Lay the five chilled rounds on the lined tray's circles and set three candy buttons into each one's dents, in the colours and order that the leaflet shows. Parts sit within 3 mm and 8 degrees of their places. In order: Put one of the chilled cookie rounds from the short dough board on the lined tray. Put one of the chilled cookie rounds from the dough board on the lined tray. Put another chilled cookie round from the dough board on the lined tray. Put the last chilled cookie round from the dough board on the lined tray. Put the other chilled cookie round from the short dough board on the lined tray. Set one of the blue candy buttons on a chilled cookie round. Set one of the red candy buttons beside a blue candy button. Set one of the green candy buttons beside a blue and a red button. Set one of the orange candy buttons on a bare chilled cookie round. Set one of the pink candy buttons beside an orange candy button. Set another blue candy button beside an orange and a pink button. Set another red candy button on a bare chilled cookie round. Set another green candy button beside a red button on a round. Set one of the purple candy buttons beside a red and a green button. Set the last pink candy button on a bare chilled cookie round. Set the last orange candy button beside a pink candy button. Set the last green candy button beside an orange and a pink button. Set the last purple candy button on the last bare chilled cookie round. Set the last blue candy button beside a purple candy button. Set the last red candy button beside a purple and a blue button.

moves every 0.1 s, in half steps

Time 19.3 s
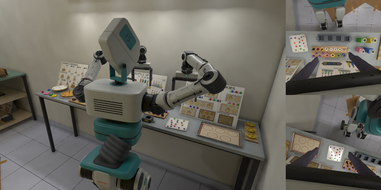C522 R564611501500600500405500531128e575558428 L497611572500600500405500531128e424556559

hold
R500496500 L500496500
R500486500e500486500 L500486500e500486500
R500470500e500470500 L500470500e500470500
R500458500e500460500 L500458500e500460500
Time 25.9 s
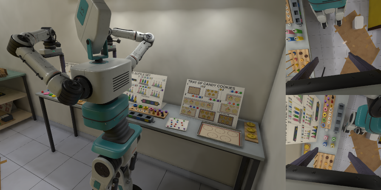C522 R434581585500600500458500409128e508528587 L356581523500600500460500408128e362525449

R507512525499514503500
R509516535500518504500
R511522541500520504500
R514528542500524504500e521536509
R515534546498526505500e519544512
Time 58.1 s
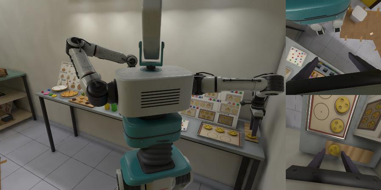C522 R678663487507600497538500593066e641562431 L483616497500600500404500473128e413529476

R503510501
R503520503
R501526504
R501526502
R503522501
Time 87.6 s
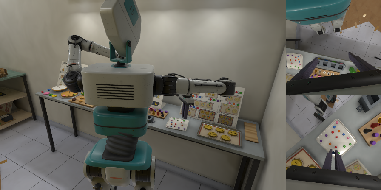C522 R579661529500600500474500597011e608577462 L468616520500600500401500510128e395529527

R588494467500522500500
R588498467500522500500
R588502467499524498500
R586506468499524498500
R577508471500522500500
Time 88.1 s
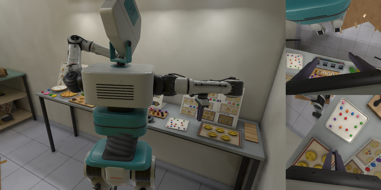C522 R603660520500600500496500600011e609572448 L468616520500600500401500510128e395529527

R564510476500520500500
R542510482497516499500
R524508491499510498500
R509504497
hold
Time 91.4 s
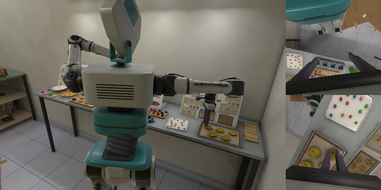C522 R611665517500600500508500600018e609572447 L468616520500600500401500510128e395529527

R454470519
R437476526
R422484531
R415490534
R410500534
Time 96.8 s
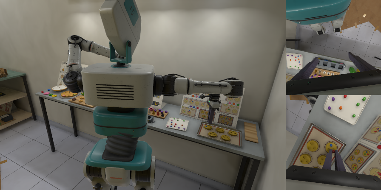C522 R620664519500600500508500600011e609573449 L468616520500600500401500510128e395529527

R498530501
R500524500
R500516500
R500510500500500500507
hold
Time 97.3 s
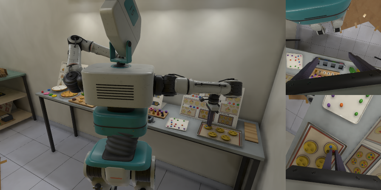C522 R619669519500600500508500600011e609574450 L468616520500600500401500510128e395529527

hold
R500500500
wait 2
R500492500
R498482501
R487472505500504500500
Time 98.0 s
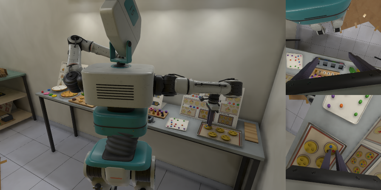C522 R619668519500600500508500600018e609574450 L468616520500600500401500510128e395529527

R471468513500508500500
R449470523500510500500
R432476530500510500500
R419484535500510500500
R410490538500512500500e499510543
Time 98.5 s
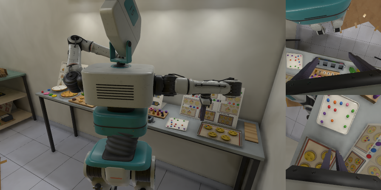C522 R604661526500600500517500599018e609574453 L468616520500600500401500510128e395529527

R407494541500512500500e495510551
R408498541500512500500e493512556
R408506539499512503500
R410510538501510502500
R419518535500510500500
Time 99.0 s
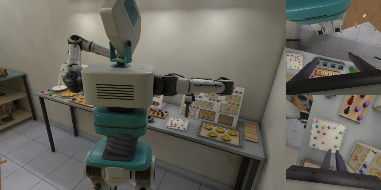C522 R579661537500600500528500596018e607578468 L468616520500600500401500510128e395529527

R432524530500510500500
R454524519501508502500
R474520512501506502500
R489512504
hold
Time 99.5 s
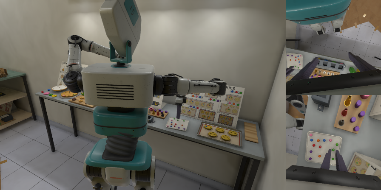C522 R568666541500600500534500594018e603583478 L468616520500600500401500510128e395529527

hold
R502500499
hold
hold
hold
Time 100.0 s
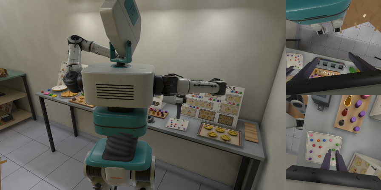C522 R568666541500600500534500594018e603583477 L468616520500600500401500510128e395529527

R502512499
R502522499
R502522499
R500518500
R500512500
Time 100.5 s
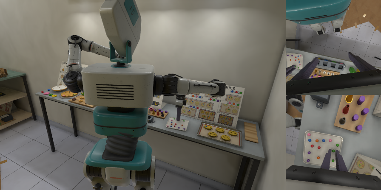C522 R568671541500600500534500594018e603584478 L468616520500600500401500510128e395529527

R500508500
hold
hold
R500500500500500500491
hold
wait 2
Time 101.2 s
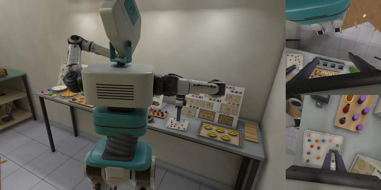C522 R568672541500600500534500594011e603585478 L468616520500600500401500510128e395529527

hold
hold
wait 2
R500490500
R502480499
R514466493500508500500
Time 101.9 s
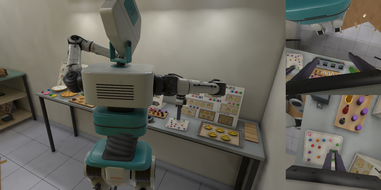C522 R569669541500600500534500594011e603584477 L468616520500600500401500510128e395529527

R530458482500516500500
R549462471500522500500
R567470462500526500500
R582478457500526500500
R588488450500526500500
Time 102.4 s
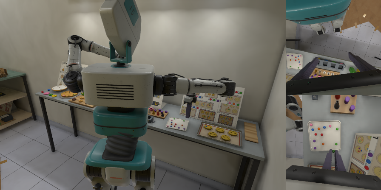C522 R586660531500600501554500584011e608578463 L468616520500600500401500510128e395529527

R592496449500526500500
R592500449498526501500
R592502449497526499500
R590504449499528498500
R581506455499526498500
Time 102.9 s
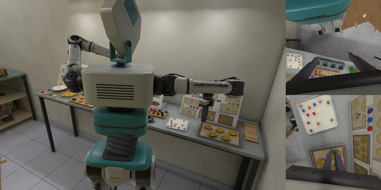C522 R611660517500600500574500567011e609572447 L468616520500600500401500510128e395529527

R567510462500524500500
R544510475500518500500
R525508486499512498500
R511504494
R504502499
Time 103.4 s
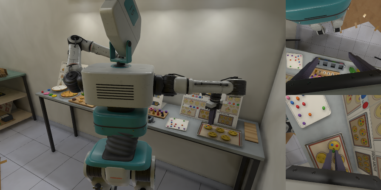C522 R619662512500600500582500558011e609570443 L468616520500600500401500510128e395529527

hold
hold
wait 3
R500514500
R500526500501500502500
R502528499
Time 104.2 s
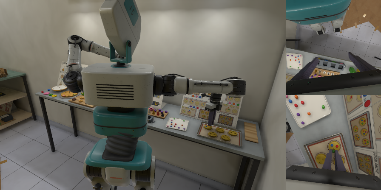C522 R620665513500600500581500558011e609571444 L468616520500600500401500510128e395529527

R502522499
R500516500
R500510500500500500507
R500506500
hold
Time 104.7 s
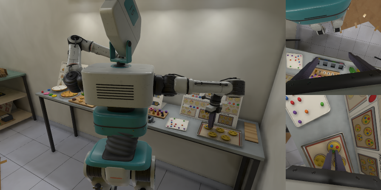C522 R620669512499600500582500558011e609571445 L468616520500600500401500510128e395529527

hold
hold
hold
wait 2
R500492500
R496482501
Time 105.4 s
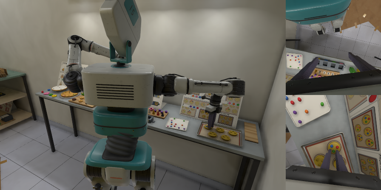C522 R620669512500600500582500558018e609571445 L468616520500600500401500510128e395529527

R484472504500490500500
R467466508500480500500
R443470513500474500500
R423476518500470500500
R408484522500468500500
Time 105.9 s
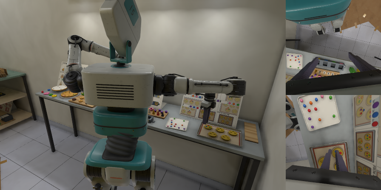C522 R608661515500600500569500572018e609570444 L468616520500600500401500510128e395529527

R398490523500468500500
R393500523500468500500
R396510524500470500500
R408518522501470502500e499520554
R423524518499470503500e496514553
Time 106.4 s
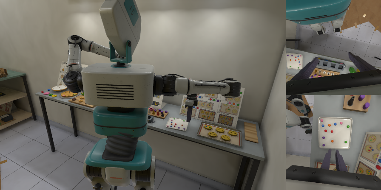C522 R580662521500600500545500589018e609575455 L468616520500600500401500510128e395529527

R447524513500476500500e496512540
R470522505500486500500e496514523
R485512501
hold
hold
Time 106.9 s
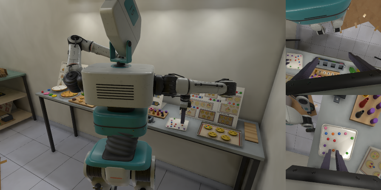C522 R572666523500600500534500594018e608578461 L468616520500600500401500510128e395529527

hold
hold
R500512500
R500524500
R500524500
R501518502
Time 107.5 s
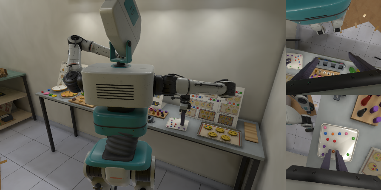C522 R572670523500600500534500594018e608579462 L468616520500600500401500510128e395529527

R501512502
R500508500
hold
hold
R500500500500500500491
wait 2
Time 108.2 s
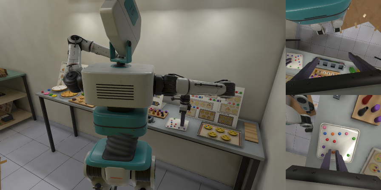C522 R572672524500600500534500594018e608580462 L468616520500600500401500510128e395529527

hold
hold
hold
R500490500
R502480499
R515466494
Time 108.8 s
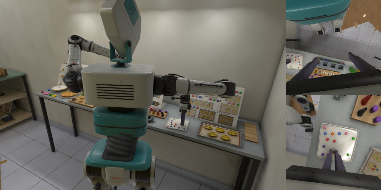C522 R572670523500600500534500594011e608579462 L468616520500600500401500510128e395529527

R533458490
R558460485
R579470477
R595480473
R602488470
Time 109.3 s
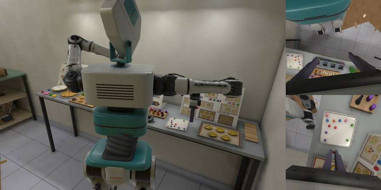C522 R587661519500600500534500594011e609573449 L468616520500600500401500510128e395529527

R606494469
R608500468
R608502468
R605504472
R593508474
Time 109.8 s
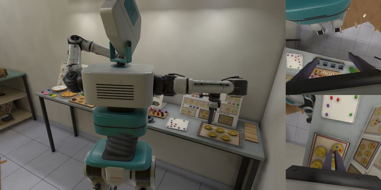C522 R619660510499600500534500594011e608569440 L468616520500600500401500510128e395529527

R577510478
R554510484
R531508491
R511504496
hold
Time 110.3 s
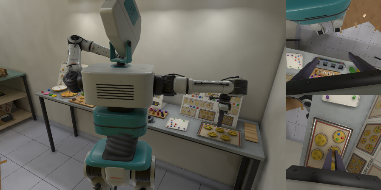C522 R631663506500600500534500594011e608569440 L468616520500600500401500510128e395529527

R502500499
hold
hold
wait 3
R499514503
R497526503
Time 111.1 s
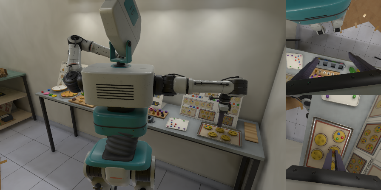C522 R632664506500600500534500594011e608569440 L468616520500600500401500510128e395529527

R499528503
R500524500
R499516498
R500510500500498500507
hold
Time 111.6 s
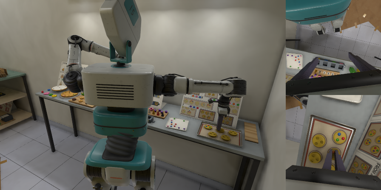C522 R631669507500600500534500594011e609570443 L468616520500600500401500510128e395529527

R500502500500500500500
hold
R500500500
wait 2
R500492500
R498482501
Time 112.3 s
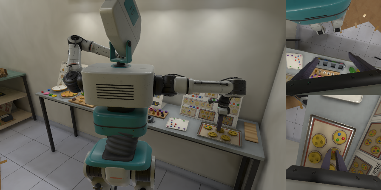C522 R631669507500600500533500594018e609570442 L468616520500600500401500510128e395529527

R486472507500492500500
R469466514500484500500
R449470523500480500500
R431476532500476500500
R415484540500474500500
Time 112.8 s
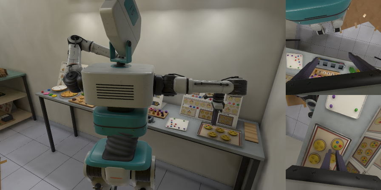C522 R621661512500600500519500598018e609569442 L468616520500600500401500510128e395529527

R407490543500474500500
R403496545498474501500
R403498545499474503500
R403500545501476502500
R403500545500476500500e498518558
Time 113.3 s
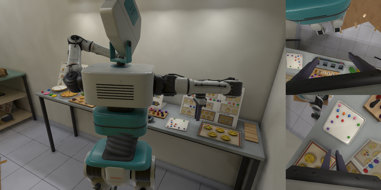C522 R595660524500600500495500600018e609574452 L468616520500600500401500510128e395529527

R402500545500474500500e495516566
R403500545500474500500e490518570
R403506543500474500500e485520574
R405510542501474502500
R417518540501474502500
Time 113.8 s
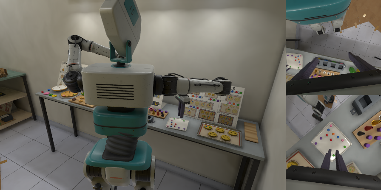C522 R568661536500600500470500596018e605580472 L468616520500600500401500510128e395529527

R431524532500476500500
R452524520500482500500
R473520512501490502500
R489512504501496502500
R498504501
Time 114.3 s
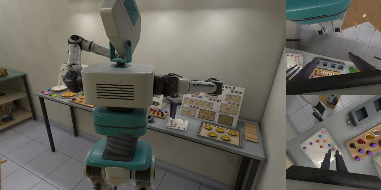C522 R557666541500600500457500590018e601584483 L468616520500600500401500510128e395529527

hold
hold
hold
R500512500
R500524500
R502524499
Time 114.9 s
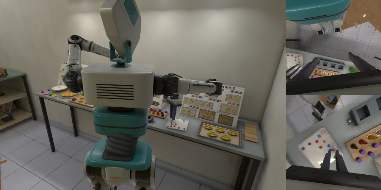C522 R557670541500600500457500590018e601585483 L468616520500600500401500510128e395529527

R500516500
R499512498
R500508500
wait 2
R500500500500500500491
hold
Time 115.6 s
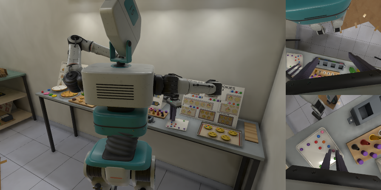C522 R557672541500600500457500590018e600586483 L468616520500600500401500510128e395529527

hold
hold
hold
hold
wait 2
R500490500
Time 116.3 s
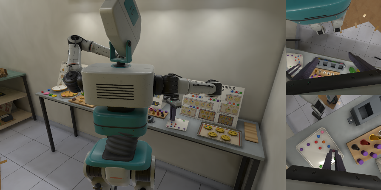C522 R557672541500600500457500590011e600586483 L468616520500600500401500510128e395529527

R502480499
R513466495
R527458488
R551462481
R567470475
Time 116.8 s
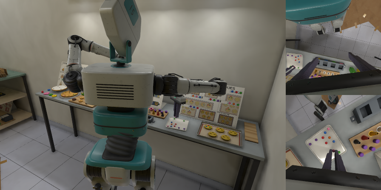C522 R565662538500600500457500590011e604582477 L468616520500600500401500510128e395529527

R581480470
R588486467
R592494466
R592500466
R592502466
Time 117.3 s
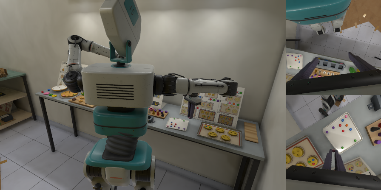C522 R589660529499600500457500590011e608576460 L468616520500600500401500510128e395529527

R591500464
R592500466499500498500
R592500466
R592502466
R592502466
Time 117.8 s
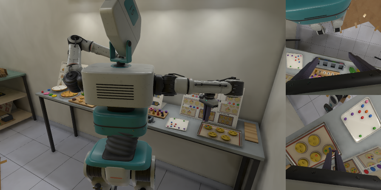C522 R615660519500600500457500590011e609572448 L468616520500600500401500510128e395529527

R592502466
R590504466
R580506468
R566510476
R545510483
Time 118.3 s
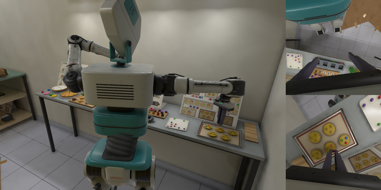C522 R636662511500600500457500590011e609571445 L468616520500600500401500510128e395529527

R524508491
R511504496
hold
hold
hold
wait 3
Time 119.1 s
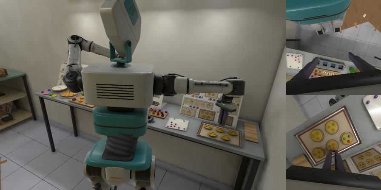C522 R638662510500600500457500590011e609571446 L468616520500600500401500510128e395529527

R500514500
R500528500
R501530502
R500522500
R500516500
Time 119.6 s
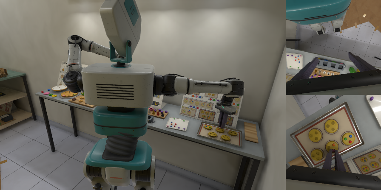C522 R638668510500600500457500590011e609572447 L468616520500600500401500510128e395529527

R500510500500500500507
hold
R500502500
hold
hold
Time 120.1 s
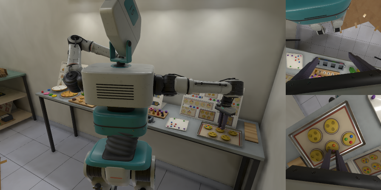C522 R638670510500600500457500590018e609573448 L468616520500600500401500510128e395529527

hold
R500492500
R496482501
R484472504
R467466508
R442468517
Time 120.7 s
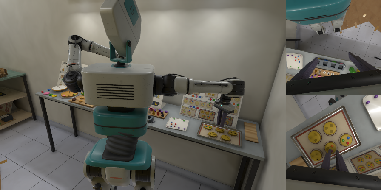C522 R634664511500600500457500590018e609571446 L468616520500600500401500510128e395529527

R423476522
R408484528
R398490530
R392496532501500502500
R392500530
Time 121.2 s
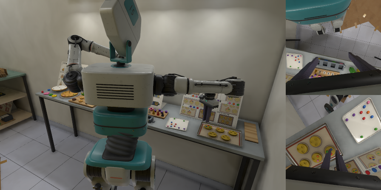C522 R609660519500600500457500590018e609571447 L468616520500600500401500510128e395529527

R393500529
R394500531
R394500531
R393500529
R394504531e489522568
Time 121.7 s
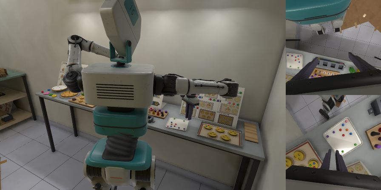C522 R580660527500600500457500590018e608578459 L468616520500600500401500510128e395529527

R396510530e484524572
R407516526
R422524520
R448526515
R471522509
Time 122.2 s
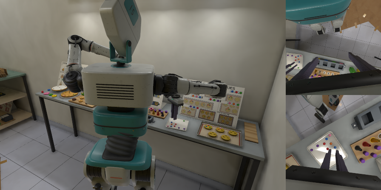C522 R557665534500600500457500590018e603585476 L468616520500600500401500510128e395529527

R486512503
hold
hold
hold
hold
R500512500
